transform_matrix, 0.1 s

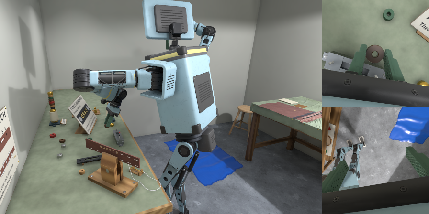R 326 -426 542, 0 0 -100, 0 -100 0, 110. L 363 278 103, 19 38 -90, 88 -47 -1, 33. Base. Camera -532 1085 625, 50 -80 -33, -84 -54 2
right matrix: 1.000 0.001 0.001 0.326 0.001 -1.000 0.000 -0.426 0.001 0.000 -1.000 0.542; gripper: 0.110
left matrix: 0.427 0.883 0.194 0.363 0.797 -0.469 0.381 0.278 0.427 -0.008 -0.904 0.103; gripper: 0.033
base: 0.000 0.000 0.000

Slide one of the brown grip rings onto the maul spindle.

right matrix: 1.000 0.001 0.002 0.326 0.001 -1.000 0.001 -0.426 0.002 -0.001 -1.000 0.542
left matrix: 0.552 0.794 0.254 0.388 0.716 -0.608 0.344 0.248 0.427 -0.008 -0.904 0.126; gripper: 0.020
